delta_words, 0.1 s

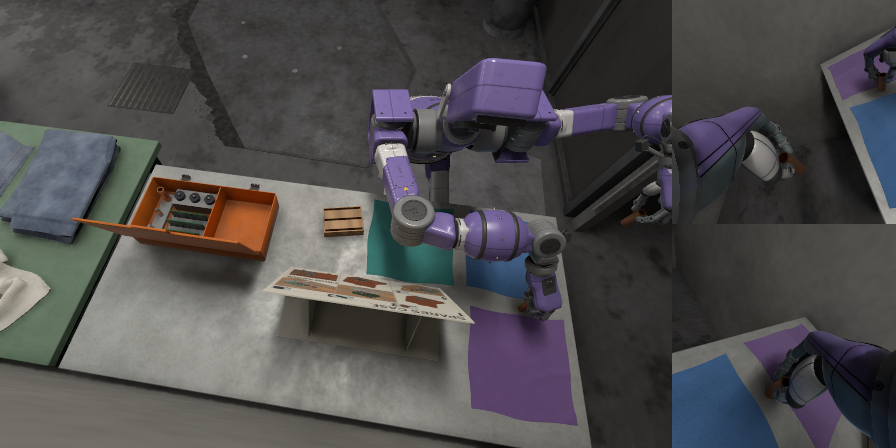R 512 902 239, 0 100 0, 30 0 -95, 11, tips 15 33 124, 24 57 125, 6 61 125, -10 41 58. L 776 772 435, 0 100 0, -22 0 98, 12, tips 15 -32 124, 23 -60 125, 6 -58 125, -11 -43 56. Base. Camera 955, 1 89 46, 100 -1 0

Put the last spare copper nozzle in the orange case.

R up 17 close 11t501511497i499495498m500494497r500501498 L left 8 near 3 tipaway 0 close 11t501488496i499507497m500506497r500500500 B500500500
